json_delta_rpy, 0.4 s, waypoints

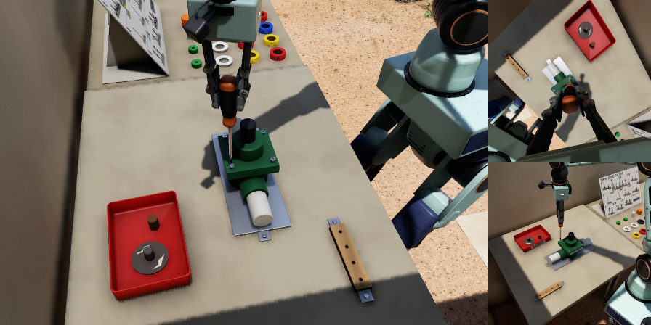R 525 -1 276, 0 0 -100, 83 -55 0, 28. Base. Camera 726 516 717, -27 -62 -74, -92 40 1

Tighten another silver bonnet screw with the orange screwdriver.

{"arm": {"position": {"x": -2.5, "y": 0.9, "z": 0.0}, "rotation": {"roll": 0.2, "pitch": 0.2, "yaw": 51.8}, "grip": 0.00}}
